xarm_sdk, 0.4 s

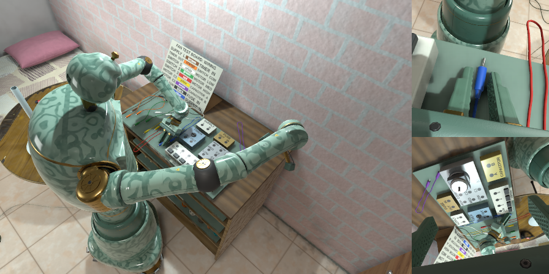R 593 -182 1179, -18 34 -92, -89 -46 0, 110. L 286 221 834, -60 -39 -70, -54 84 0, 19. Base. Camera 207 -653 1948, 22 60 -77, 96 -26 7
right.set_servo_cartesian([593.3, -181.6, 1178.9, 179.7, 23.0, -62.8])
right.set_gripper_position(850)
left.set_servo_cartesian([285.6, 221.2, 833.5, -179.8, -45.3, -147.3])
left.set_gripper_position(148)
base.move(0.0, 0.0, 0.0)

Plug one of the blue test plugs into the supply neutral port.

right.set_servo_cartesian([593.5, -181.6, 1178.7, 179.7, 23.0, -62.8])
left.set_servo_cartesian([286.1, 221.3, 833.1, -179.9, -45.4, -147.2])
left.set_gripper_position(0)
base.move(0.1, 0.1, 0.0)
